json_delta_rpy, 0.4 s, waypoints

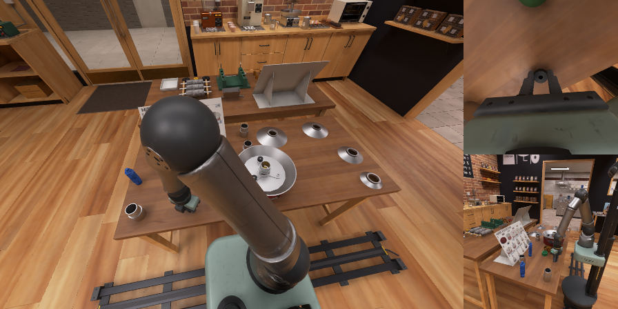R 288 284 16, 0 0 -100, -48 -88 0, 27. Base. Camera 8 138 709, 63 -10 -77, -16 -99 0

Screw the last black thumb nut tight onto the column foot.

{"arm": {"position": {"x": 2.5, "y": -14.7, "z": 44.8}, "rotation": {"roll": 0.1, "pitch": -0.1, "yaw": 11.3}, "grip": 0.00}}
